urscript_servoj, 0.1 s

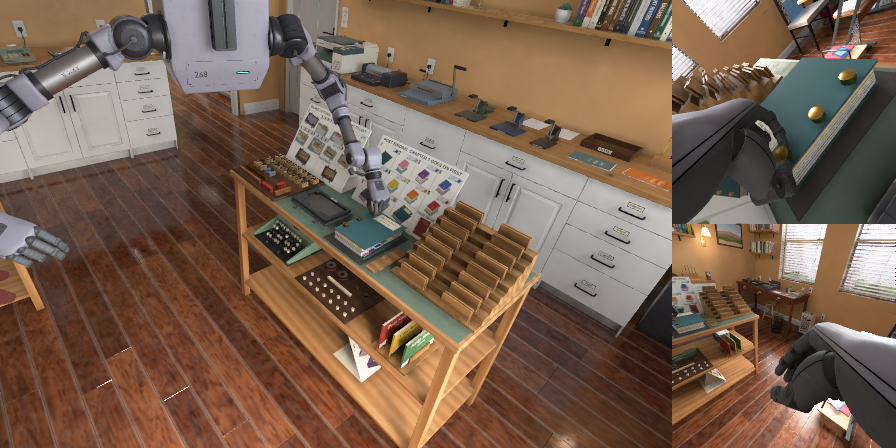R joints 5 65 81 117 -77 -41, 419 -480 307, -19 49 -85, 81 57 15, 14, tips 15 32 125, 22 62 125, 5 61 126, -11 40 66, -27 37 60. L joints -40 45 97 45 -18 -6, 254 492 51, 0 0 -100, -99 15 0, 8, tips 16 -30 108, 22 -61 109, 5 -45 63, -12 -42 56, -28 -39 51. Torso joints 628. Base. Camera 1257 -332 867, -69 45 -56, 50 86 8
servoj([0.0852, 1.1328, 1.4114, 2.0427, -1.3506, -0.7082]) # right
rq_move(218) # right
set_thumb([0.015, 0.032, 0.125]) # right
set_index([0.022, 0.062, 0.125]) # right
set_middle([0.005, 0.061, 0.126]) # right
set_ring([-0.011, 0.040, 0.066]) # right
set_little([-0.027, 0.037, 0.060]) # right
servoj([-0.6979, 0.7821, 1.6963, 0.7837, -0.3164, -0.0972]) # left
rq_move(235) # left
set_thumb([0.016, -0.030, 0.108]) # left
set_index([0.022, -0.061, 0.109]) # left
set_middle([0.005, -0.045, 0.063]) # left
set_ring([-0.012, -0.042, 0.056]) # left
set_little([-0.028, -0.039, 0.051]) # left
set_torso([0.628])
set_base([0.000, 0.000, 0.0000])

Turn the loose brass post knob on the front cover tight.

servoj([0.0834, 1.1336, 1.4135, 2.0443, -1.3480, -0.7077]) # right
set_index([0.022, 0.062, 0.126]) # right
set_ring([-0.012, 0.040, 0.066]) # right
servoj([-0.6624, 0.8959, 1.6677, 1.3325, -0.3960, -0.7185]) # left
rq_move(255) # left
set_thumb([0.017, -0.044, 0.102]) # left
set_index([0.021, -0.047, 0.101]) # left
set_middle([0.005, -0.045, 0.062]) # left
set_little([-0.027, -0.040, 0.051]) # left
